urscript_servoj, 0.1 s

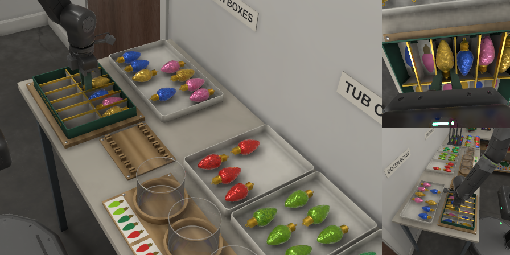R joints -24 52 103 1 25 23, 466 109 805, -1 0 -100, 0 -100 0, 19. Torso joints 490. Base. Camera 54 -1092 1722, 42 63 -66, 85 -53 4
servoj([-0.4163, 0.9029, 1.7961, 0.0088, 0.4450, 0.4079])
rq_move(210)
set_torso([0.490])
set_base([0.000, 0.000, 0.0000])

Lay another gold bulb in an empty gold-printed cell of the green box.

servoj([-0.4191, 0.9304, 1.7967, -0.0007, 0.4148, 0.4193])
rq_move(215)
